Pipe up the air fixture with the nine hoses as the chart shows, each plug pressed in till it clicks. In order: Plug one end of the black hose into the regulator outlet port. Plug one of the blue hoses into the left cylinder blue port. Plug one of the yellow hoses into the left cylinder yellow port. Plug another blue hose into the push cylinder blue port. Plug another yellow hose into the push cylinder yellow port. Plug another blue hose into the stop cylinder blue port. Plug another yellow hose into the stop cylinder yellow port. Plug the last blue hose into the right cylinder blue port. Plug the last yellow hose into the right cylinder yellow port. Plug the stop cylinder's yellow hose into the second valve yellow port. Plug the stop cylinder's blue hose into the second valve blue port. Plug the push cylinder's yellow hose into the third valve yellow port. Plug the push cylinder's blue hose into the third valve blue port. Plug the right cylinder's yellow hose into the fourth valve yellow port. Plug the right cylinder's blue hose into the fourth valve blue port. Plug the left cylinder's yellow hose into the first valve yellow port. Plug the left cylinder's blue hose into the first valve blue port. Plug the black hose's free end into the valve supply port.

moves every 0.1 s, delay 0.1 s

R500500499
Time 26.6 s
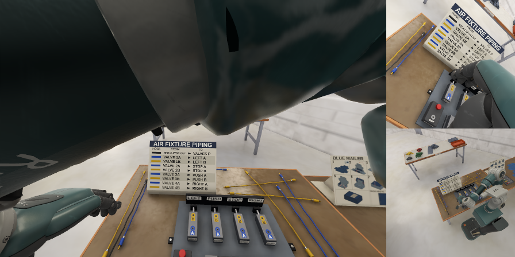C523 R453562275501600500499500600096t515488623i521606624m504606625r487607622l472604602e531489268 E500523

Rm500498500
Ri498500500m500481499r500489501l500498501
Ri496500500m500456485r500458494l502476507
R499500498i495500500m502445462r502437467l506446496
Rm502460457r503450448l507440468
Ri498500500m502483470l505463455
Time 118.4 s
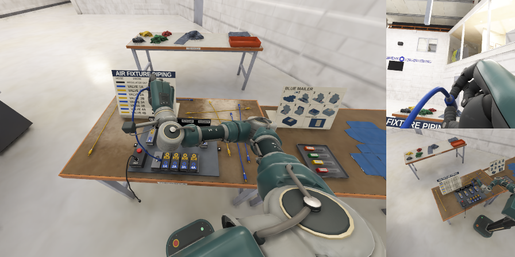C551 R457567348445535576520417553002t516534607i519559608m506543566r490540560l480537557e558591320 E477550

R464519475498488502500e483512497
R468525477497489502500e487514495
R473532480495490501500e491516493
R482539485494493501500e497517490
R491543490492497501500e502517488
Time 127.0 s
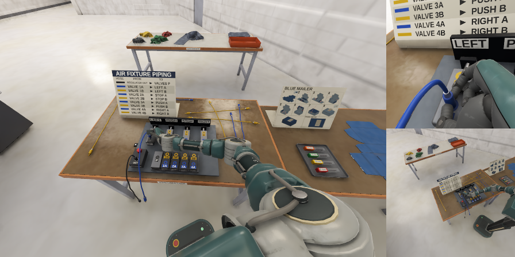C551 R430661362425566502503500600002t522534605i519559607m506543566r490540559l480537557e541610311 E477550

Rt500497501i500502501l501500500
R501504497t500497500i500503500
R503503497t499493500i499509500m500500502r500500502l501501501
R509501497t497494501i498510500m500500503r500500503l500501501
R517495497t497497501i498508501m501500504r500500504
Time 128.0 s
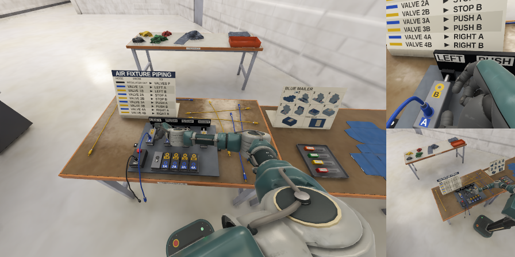C551 R445648361428569503505501600016t517526606i517570608m506544574r490540565l479538559e557602313 E477550

R530462498500501491500i500499500
R533465497501502488500e524470507
R536468496502503487500e523470505
R538471496502503486500e523472502
R539472496502503486500e522473500
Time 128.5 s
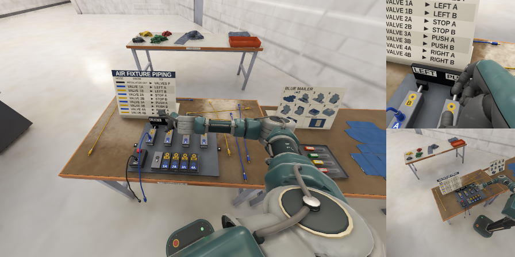C551 R464630360443582507509498600015t517526606i517568608m506543574r490540566l479539559e570587317 E477550

R539472496502503486500
R538472496502503486500
R538473496502503486500
R538473496502503486500
R539472496503504486500
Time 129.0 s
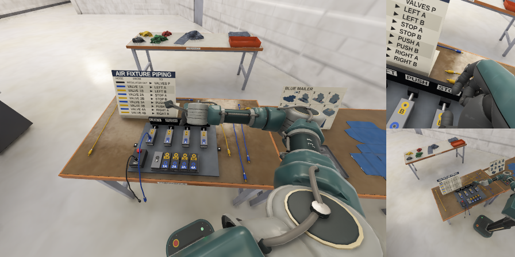C551 R486616360465593514513490599015t517526606i517568608m506543574r490540566l479539559e581574316 E477550

R539472496503504485500
R538472496502503485500e517478492
R538472496502503486500
R539472496502504486500
R538473496502504486500
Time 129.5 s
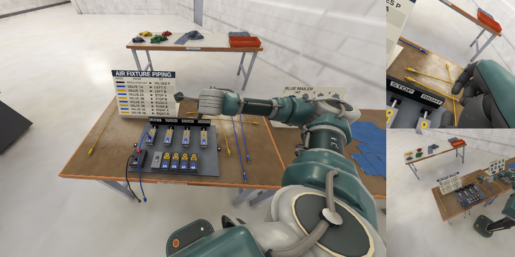C551 R509601359491598520516481597015t517526606i517568608m506543574r490540566l479539559e591564311 E477550

R538473496502503486500
R533477497502503488500
R518486497501502493500
hold
R499499499500500499500
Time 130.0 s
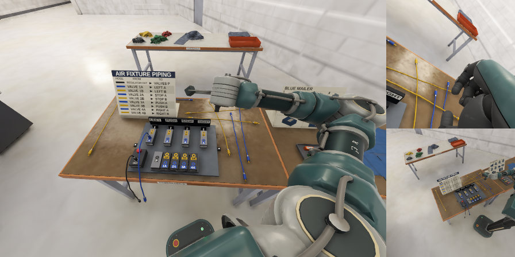C551 R525591358510597523517475596015t517526606i517568608m506543574r490540566l479539559e597558306 E477550

hold
hold
Re501507498
Re501515498
Re498519499
